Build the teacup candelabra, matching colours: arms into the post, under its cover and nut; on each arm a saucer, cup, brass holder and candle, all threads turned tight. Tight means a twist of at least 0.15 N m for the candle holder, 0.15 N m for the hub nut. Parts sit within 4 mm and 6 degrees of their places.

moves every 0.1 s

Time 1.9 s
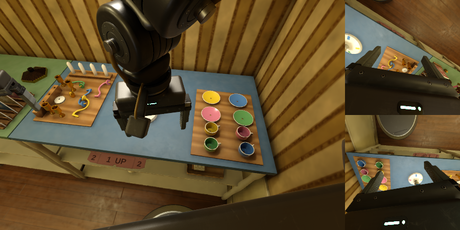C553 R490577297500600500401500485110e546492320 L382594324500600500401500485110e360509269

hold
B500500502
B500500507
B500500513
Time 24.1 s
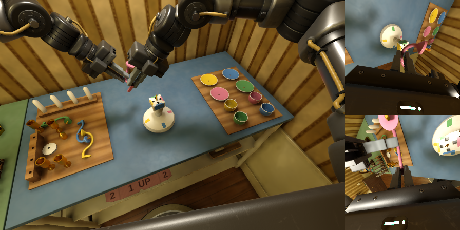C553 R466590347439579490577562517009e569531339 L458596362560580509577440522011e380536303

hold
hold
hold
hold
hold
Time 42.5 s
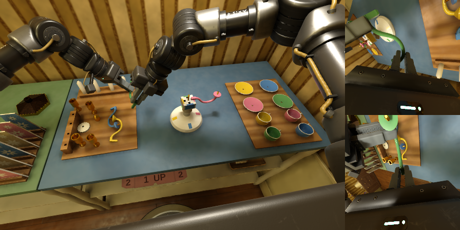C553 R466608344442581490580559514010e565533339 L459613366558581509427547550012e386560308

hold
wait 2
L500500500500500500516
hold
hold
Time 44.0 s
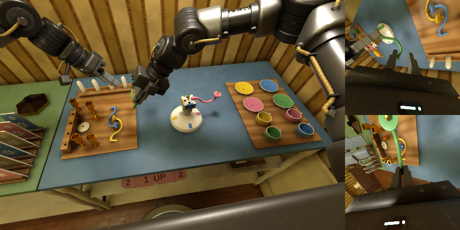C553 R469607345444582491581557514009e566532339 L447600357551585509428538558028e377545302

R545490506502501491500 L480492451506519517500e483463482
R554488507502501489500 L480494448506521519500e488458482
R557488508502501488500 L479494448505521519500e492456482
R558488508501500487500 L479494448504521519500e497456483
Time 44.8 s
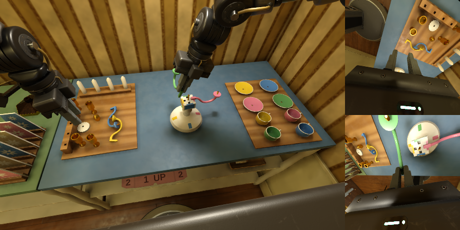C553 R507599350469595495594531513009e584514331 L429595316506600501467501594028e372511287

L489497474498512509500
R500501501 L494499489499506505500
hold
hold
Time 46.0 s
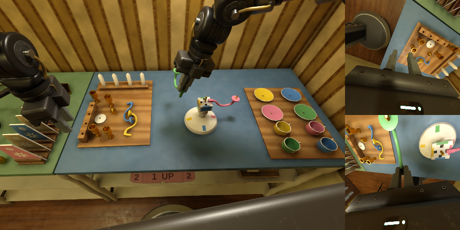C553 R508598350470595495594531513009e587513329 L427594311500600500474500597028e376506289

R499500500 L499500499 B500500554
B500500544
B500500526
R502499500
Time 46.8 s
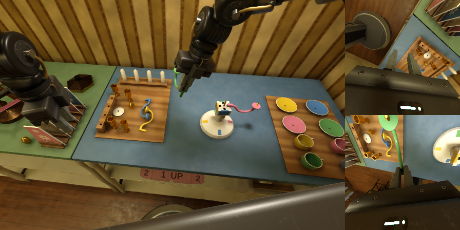C553 R508598350469595495594531513009e584513330 L427594311499600500474500597028e374506286

hold
hold
hold
R519503503500502496500
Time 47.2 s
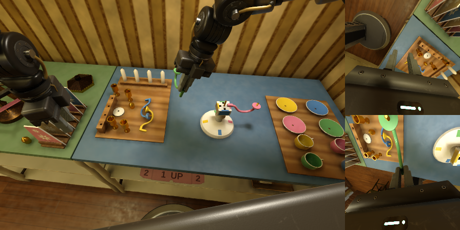C553 R508599350470595495594530513009e585513330 L427594311500600500474500597028e374506286

R539507505501504492500
R552509507501505489500
R556509508501506488500
R557509508501506487500e515494492
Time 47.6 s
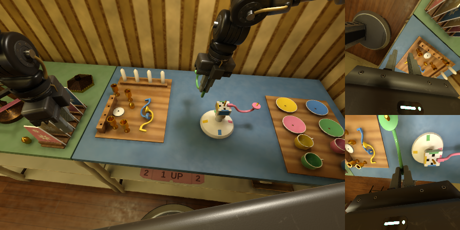C553 R530602353485599498599515505009e591512328 L427594311500600500474500597028e374506286

R556510508501506487500e513494492
R548508507502505489500e512499495
R538506506502504492500e514507498
R522503503501502495500e509508500
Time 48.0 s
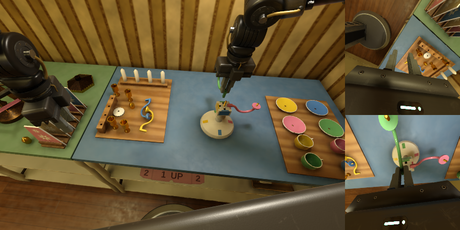C553 R549606356499600500600501498009e598512326 L427594311500600500474500597028e374506286

R508501501
hold
hold
hold
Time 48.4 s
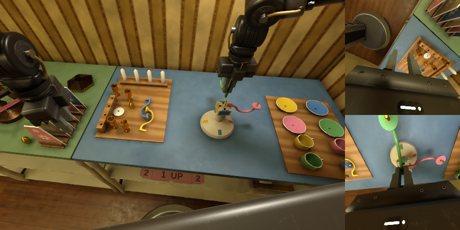C553 R550606356500600500600500498009e599513326 L427594311500600500474500597028e374506286

hold
R501510500
R501519500
R501519500
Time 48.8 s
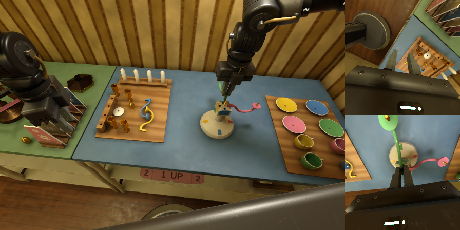C553 R550611356500600500600500498009e598516327 L427594311500600500474500597028e374506286

R501513500
R501508499
R500506499
R500507499
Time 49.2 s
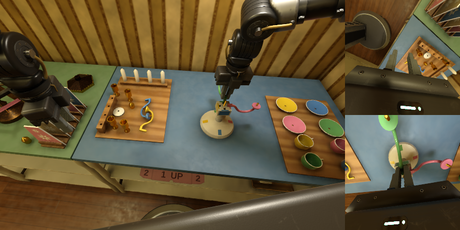C553 R550615356500600500600500498009e599519328 L427594311500600500474500597028e374506286

R500510500
R500513500
R500512500
R500508499
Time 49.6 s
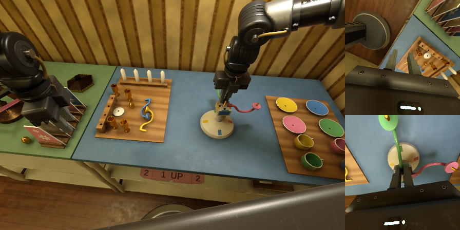C553 R550620356500600500600500498009e598522329 L427594311500600500474500597028e374506286

hold
hold
R500501500500500500513 L510509509501498500500
R500498500 L520518519502496501490
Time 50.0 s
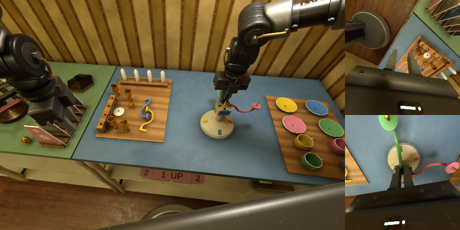C553 R551620356500600500600500498009e599522330 L430596314500600501472499596028e376507288

R500483499 L528525526502495502500
R499467496e501477491 L530527528502494502500
R495460480e503471487 L531527527503493501500
R490463463 L530527527504493501500
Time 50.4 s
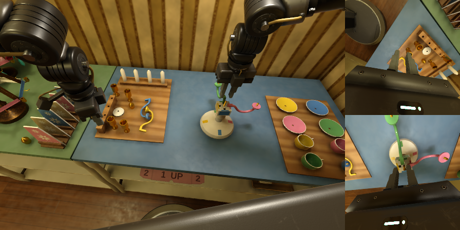C553 R549607350500600500600500498022e599514326 L442608325497600504464495593018e389514302

R488468455 L530527527504494501500
R488472453 L531528529503494501500
R490477459 L531528529503494501500e538520521
R492481467 L531527529503494501500e538518518
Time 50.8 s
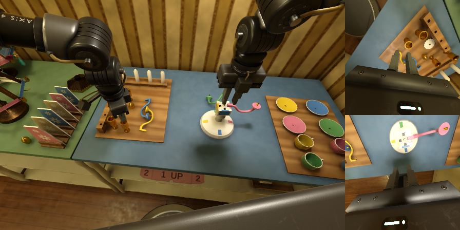C553 R544596332500600501600500498022e601505320 L455620337494600507456491589018e405522313

R494488479 L531527529504494501500
L530526527504494500500
L526524524503495500500
R500501501 L520519520503496501500
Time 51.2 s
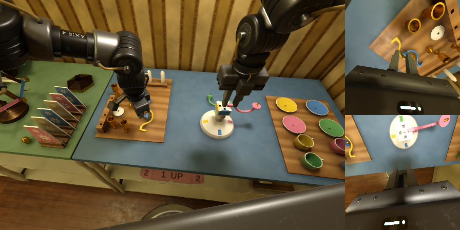C553 R543594329500600500600500498022e600503319 L467630348493599511449487585018e421532318

L511510511
L503502503501499500500
hold
hold
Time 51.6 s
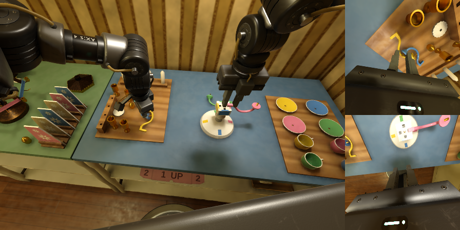C553 R543594329500600500600500498022e600503319 L469632349492599512448486584018e425534320

L500500500
hold
L501505500497500497500
L501515499490501493500
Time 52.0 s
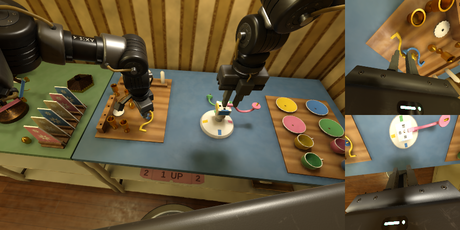C553 R543594329500600500600500498022e600503319 L469633349495600508448490585018e424535320

L501523499489501493500
L500527500
L501528500
L500528499500500500500e505519501
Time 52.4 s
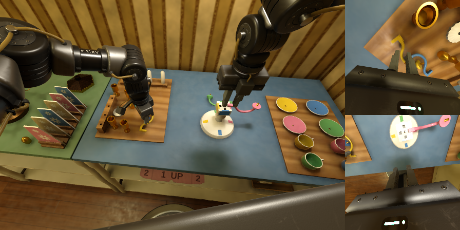C553 R543594329500600500600500498022e600503319 L470645349500600500448500585018e424544320

L500523499e505513501
L500516500e503509502
L500509500e501507500
hold
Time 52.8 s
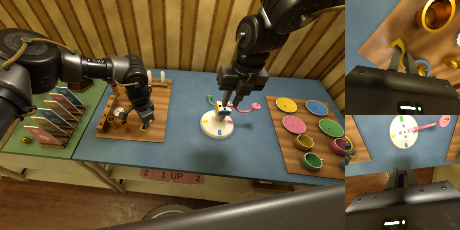C553 R543594329500600500600500498022e600503319 L470651349500600500448500585018e426549321

hold
hold
L500500500500500500482
hold
hold
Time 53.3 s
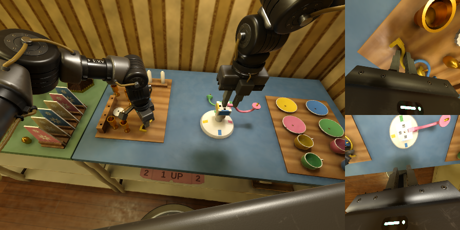C553 R543594329500600500600500498022e600503319 L469651349500600500448500585010e425549321

hold
hold
hold
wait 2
L503492501
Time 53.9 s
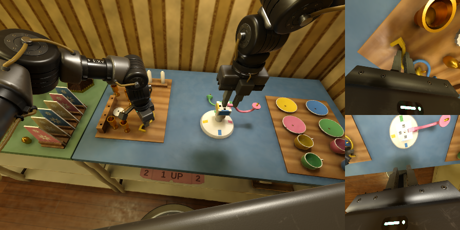C553 R543594329500600500600500498022e600503319 L469651349500600500448500585009e425549321

L506482501
L506470501500501500500
L503464501500504499500
L502466501501518496500
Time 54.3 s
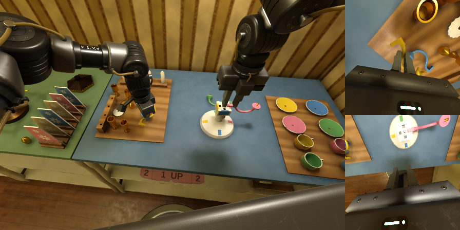C553 R543594329500600500600500498022e600503319 L472638350501600500453500588009e425542320

L503472501503532493500e484473495
L503480502504540491500
L504485502506542491500
L504488502507543491500
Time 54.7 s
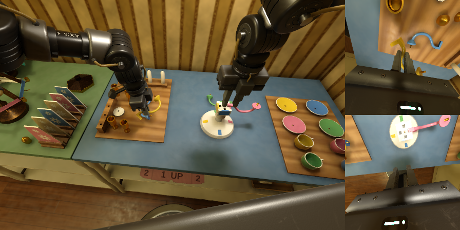C553 R543594329500600500600500498022e600503319 L473630350514599503509496600009e418533318

R498500502499500501500 L504487502509543492500
R485498510499499506500 L504487503511543492500e485487494
R471496520498498511508 L504488502512542492500e486488494
R461494528498497515500 L504487502514542492500e484488493
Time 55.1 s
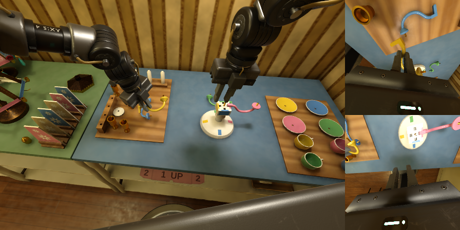C553 R535593335489599498599511500026e600505321 L475625351528596505564478573009e411528316

R456493532498497517500 L504487502515541492500
R454493532498497518500e494515511 L504487503516540492500
R453493533498497519500e492516512 L504487502518540493500
R453492533499497519500 L504487502520539493500
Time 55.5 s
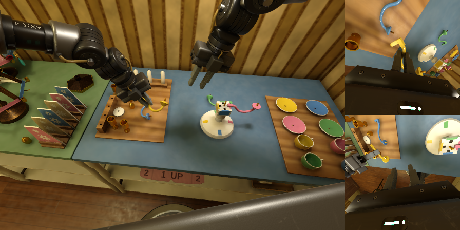C553 R516590349464593494593536504030e597511325 L477620352542590507589457518009e405525313

R453492533499497519500 L504486502521539493500e483501494
R455495531500497518500 L503487502522538494500e482504494
R456499527500497516500 L503487502523537494500e485501494
R461509518500498512500 L504487502524535494500e485501494
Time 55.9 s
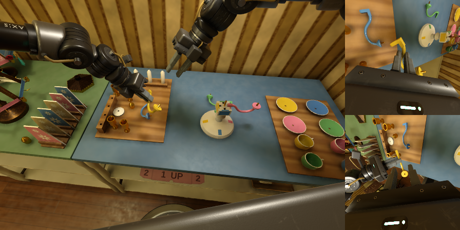C553 R497588361444582491582557507030e591520331 L478614353555583509577454455009e399524311

R467518508500499508500 L504488501523531495500e485506495
R474523501 L502493500514519497500
R480522498 L501497500
R489513498
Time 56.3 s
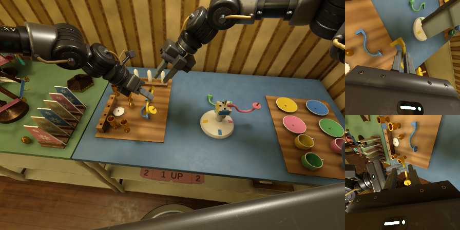C553 R487597362440579490579561508030e584528336 L479611353560580509562461432009e395526309

L501499500500500500500
hold
hold
R495509498501504500500 L499500500
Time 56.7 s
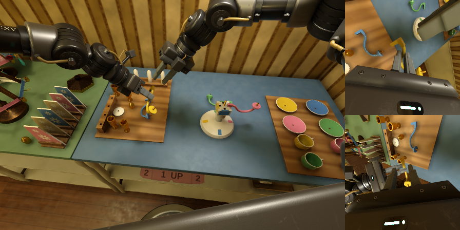C553 R487598362440579491579561508030e583529336 L479611354560580509562461432009e395526310

R489517497503507500500
R486521497
R487518498501503501500
R490514499
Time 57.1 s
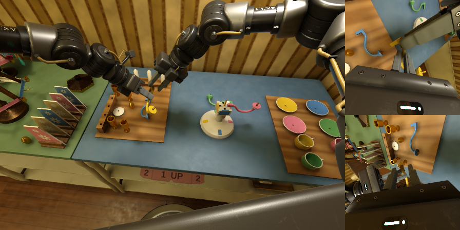C553 R482606361439579497579561503030e580534338 L479611354560580509562461432009e395526309

R494508499
R497504500501500500500
hold
hold
R500499499500500500470
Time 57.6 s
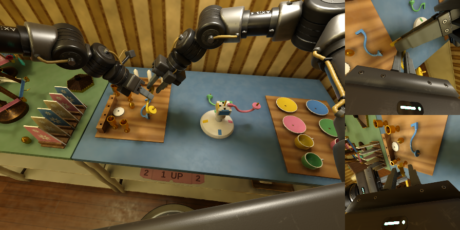C553 R480608361439579498579561504030e579536338 L479611354560580509562461432009e395526310

hold
hold
R500500500
hold
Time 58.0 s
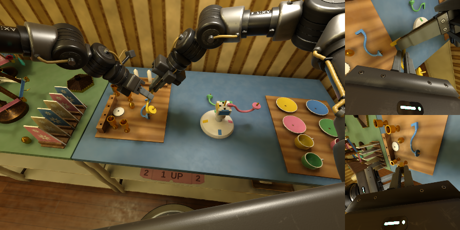C553 R480608361439579498579561504009e579536338 L479611354560580509562461432009e395526310

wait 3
L500499499500500500520
hold
hold
L500500500
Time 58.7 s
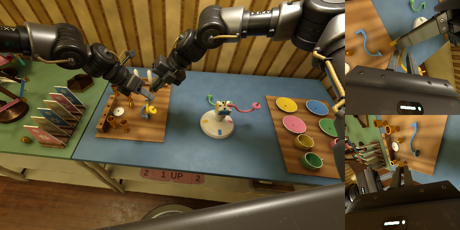C553 R480608361439579498579561504009e579536338 L479611353560580509562461432028e395526309

hold
hold
L495493499
L485480497
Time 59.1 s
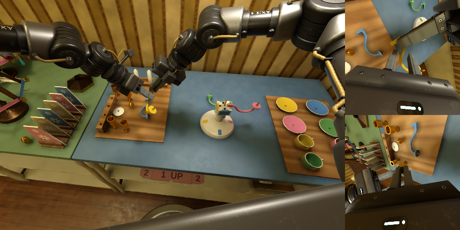C553 R480608361439579498579561504009e579536338 L478609353560580509562461432029e394525309

L476471493500500501500
L470470488500500503500
R508499498496505497500 L467476480499501507500
R523499496490513493500 L463486470499502513500
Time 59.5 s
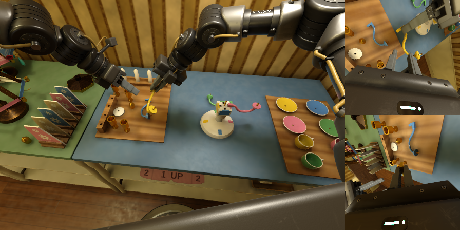C553 R483608360441581498581559497009e580536338 L465598347554584509564465432029e386515301

R536499494486521489500e514486495 L461493463499503517500e488474479
R544499492484527487500e516482493 L460496460498503519500
R547498492484530485500e516484493 L458496459498503519500e493478481
R548499492484531485500e516487493 L458496459497503519500e493481482
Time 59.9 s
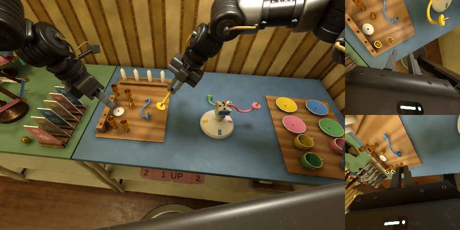C553 R501608357457590499580538454009e586530336 L447596331531595506569482430029e381505292

R548498492486532485500 L458495460497504519500
R548499492488533485500 L458495460497504519500
R548498492490533485500 L463495463497503518500e497487487
R548498491491534485500 L469496469497502515500e497493491
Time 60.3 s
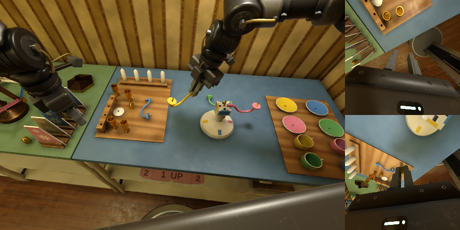C553 R521607354476597500553513416009e592525333 L431594315507600501568496427029e379498284

R547498492493534486500 L479498480498502510500
R548498493494534486500e510487492 L489499491
R545498493496532487500e506481491
R537498493498527488500e504482492 L500500499
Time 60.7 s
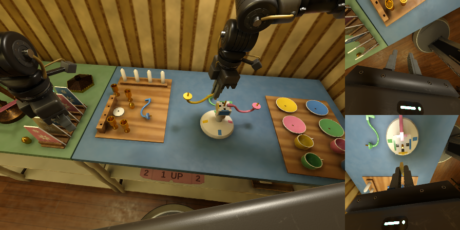C553 R540606351495600500509501400009e597519329 L427594311500600500567500426029e378496282

R524498495499517492500e502491496
R511498498500508496500e502496498
hold
hold
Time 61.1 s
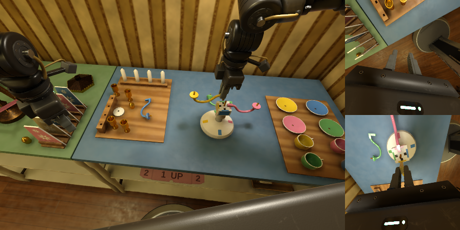C553 R544606350500600500498500400009e598517327 L427594311500600500567500426029e378496282

hold
R500510500499500502500
R499520500499500503500
R500521501
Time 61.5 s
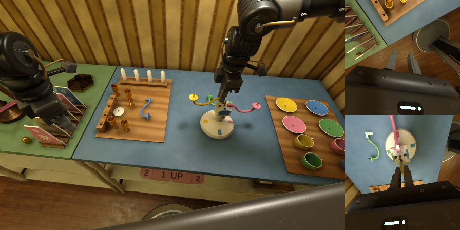C553 R544611350498600499498499400009e599520328 L427594311500600500567500426029e379496283

R500514501
R500509500501500501500 L500500500
R499506499
R500507499
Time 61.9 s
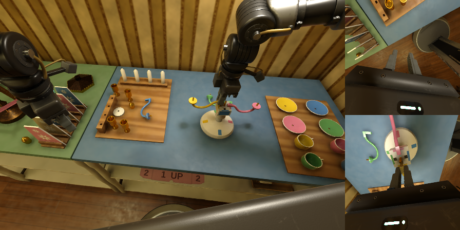C553 R544615350497600500498500400009e599524329 L427594311500600500567500426029e379497283

R500509500
R500512500
R500512500
R500507500
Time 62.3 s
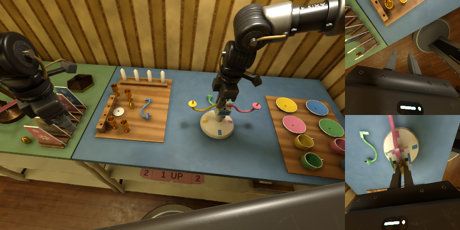C553 R544620350497600500498500400009e599527330 L427594311500600500567500426029e379496282

hold
hold
R500501500500500500510
R500501500500500500509
hold
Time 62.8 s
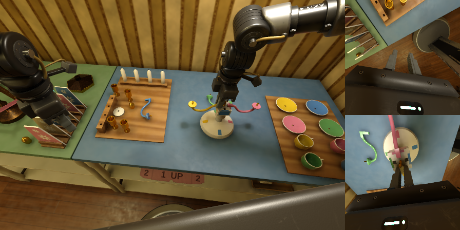C553 R544620350498600500498500400010e599527330 L427594311500600500567500426029e379497283

hold
R500500499
hold
R500499500500500499500
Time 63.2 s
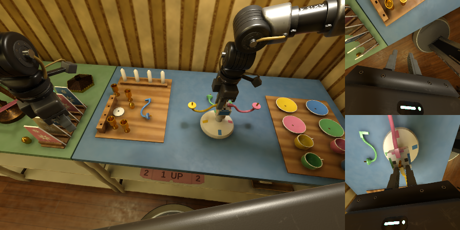C553 R544620350497600500498500400018e599527330 L427594311500600500567500426029e379497283

R500498500500500498500
R500498500500500498482
hold
hold
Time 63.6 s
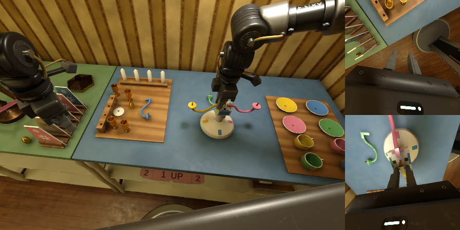C553 R544619350500600500498500400011e598526331 L427594311500600500567500426029e379497283

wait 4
R500501500
R500502500
hold
hold
R500502500500500500513
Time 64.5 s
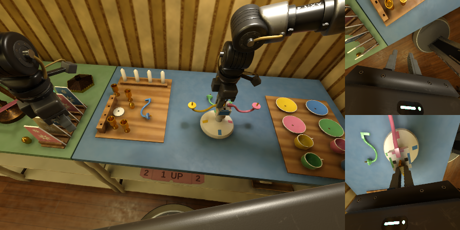C553 R544619350500600500498500400009e597527331 L427594311500600500567500426029e379497283

hold
hold
hold
R500490499
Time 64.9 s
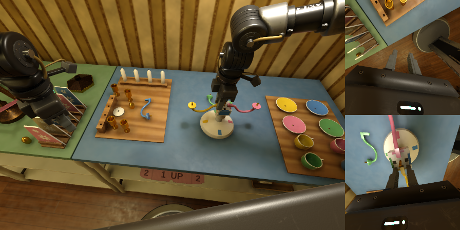C553 R544620350500600500498500400022e597527331 L427594311500600500567500426029e379496283

R500474499e500481494
R503464507500500500504e502474491
R508466520500501500500e500477492
R513476534e497484495
